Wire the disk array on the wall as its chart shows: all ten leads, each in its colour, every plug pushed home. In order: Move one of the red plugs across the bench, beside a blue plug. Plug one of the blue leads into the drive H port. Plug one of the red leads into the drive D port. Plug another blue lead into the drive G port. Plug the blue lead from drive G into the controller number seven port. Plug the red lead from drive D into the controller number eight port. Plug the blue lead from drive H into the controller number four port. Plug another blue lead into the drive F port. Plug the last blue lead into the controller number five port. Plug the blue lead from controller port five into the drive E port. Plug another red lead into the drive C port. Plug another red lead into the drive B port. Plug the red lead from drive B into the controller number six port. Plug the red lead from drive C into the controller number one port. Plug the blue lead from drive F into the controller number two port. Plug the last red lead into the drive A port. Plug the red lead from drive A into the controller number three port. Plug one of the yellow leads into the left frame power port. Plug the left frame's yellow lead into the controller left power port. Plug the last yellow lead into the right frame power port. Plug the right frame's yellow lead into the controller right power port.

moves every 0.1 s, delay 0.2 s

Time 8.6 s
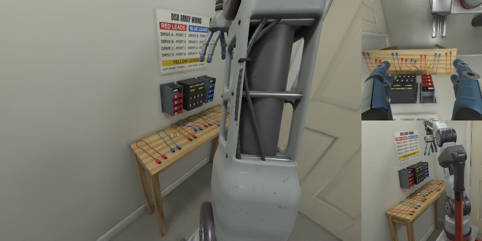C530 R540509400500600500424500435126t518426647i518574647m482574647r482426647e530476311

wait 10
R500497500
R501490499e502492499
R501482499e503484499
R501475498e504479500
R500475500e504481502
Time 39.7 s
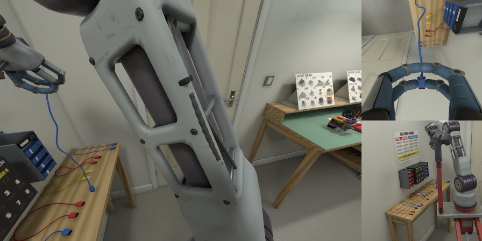C530 R390527362489586549403501477000t518494632i518505631m482513631r482485630e483480293

R457497534509478505500t500526473r500538464
R457499533509478506500
R456502533508479507500m500462462
R457503533508480507500
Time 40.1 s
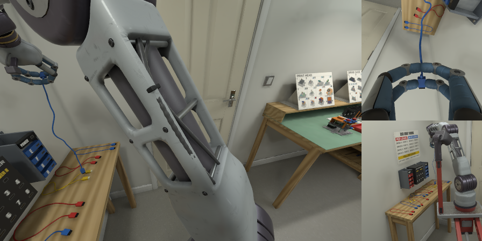C530 R372524376468579553415500448000t518495632i518505631m482513631r482486631e475486301

R457505531507480507500t500526474
R463504528506482507500
R469503523504486507500
R479502516503490505500
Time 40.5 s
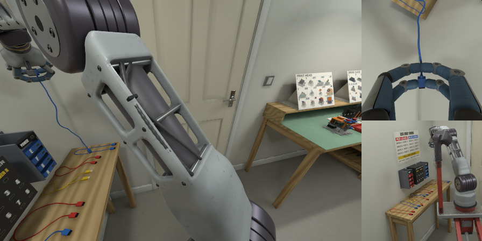C530 R354526389447570548433501426000t518494631i518505631m482513631r482486631e466496311

R486502510502493503500
R494501505
R497502502
R499502500500500501500
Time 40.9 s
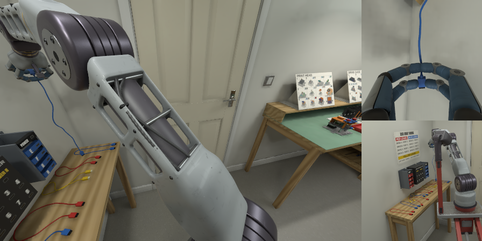C530 R346526395437565543444501417000t518494631i518505631m482513632r482486631e463502316

hold
R500501500
R500502499
hold
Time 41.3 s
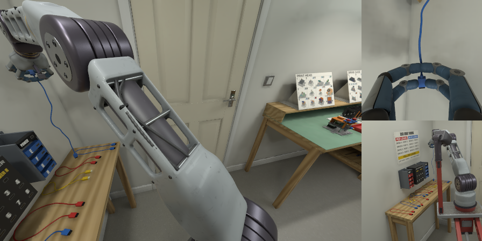C530 R346527396437564543444500417000t518494631i518505631m482513632r482486631e463501316

R500501500
R500502500
Rm500461461
R500501500
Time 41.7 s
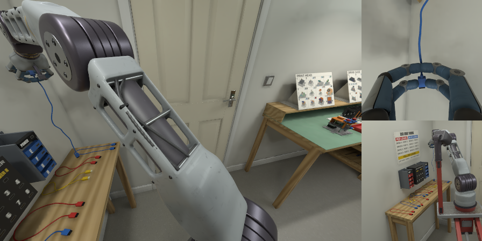C530 R346528396437564543444500417000t518494631i518505631m482514632r482486631e463501316

R500501500
R500502500
Rm500461460
R500501500
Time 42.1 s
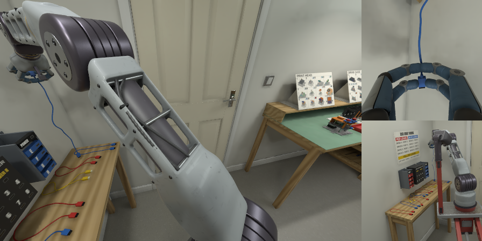C530 R346528395437564543444500417000t518494631i518505631m482514632r482486631e463501316

R500501500
R500501500m500461459
R500501500
R500502500
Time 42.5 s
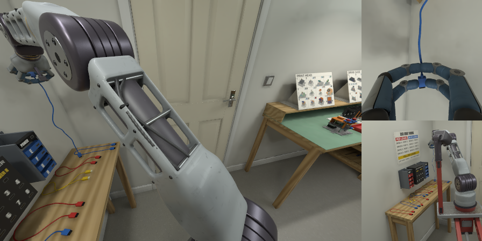C530 R346529395437564543444500417000t518494631i518505631m482514633r482487630e463501316

hold
R501503498
R502505495
R503509488
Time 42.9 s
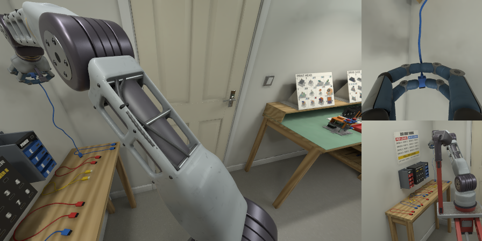C530 R346529395437564543444500417000t518494631i518505631m482514633r482487630e463501315

R504511484
R503509488
R502504496
hold
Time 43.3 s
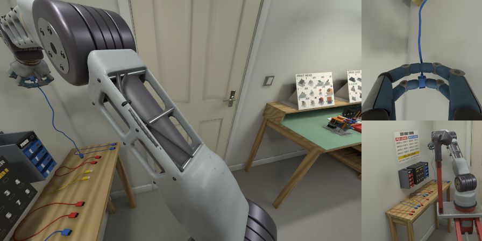C530 R347533391437564543444500417000t518495631i518505631m482514633r482487630e466496312

hold
hold
hold
R503510486r500536465
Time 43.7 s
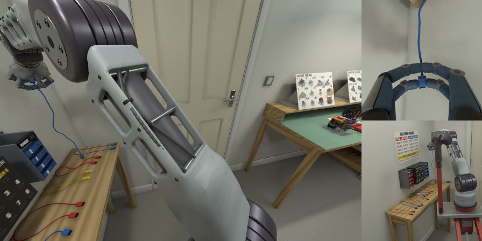C530 R347534390437564543444500417000t518495631i518505631m482514633r482487630e466496312

R507520472r500536466
R510525464i500463459m500464458r500524484
R512528467499499498500t501526475i500463461m500477475r500500517
R516529472497497496500t501525479i500465468m500490492r500486534
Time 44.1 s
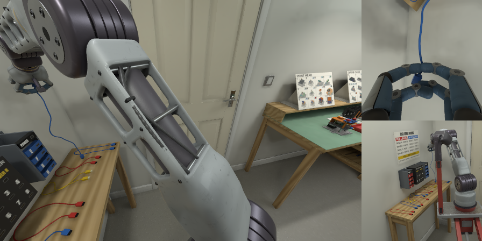C530 R349539383437564543444500417000t518495631i518505631m482493623r482518598e470491306

R521529479496495494500t500522482i500469473m500494495r500483533
R526530487495493492500i500470475m500492492r500484531
R529531492494491490500t500523482i500470474m500491489r500485529
R531531497494490488500t501525479i500467469m500487484r500488528
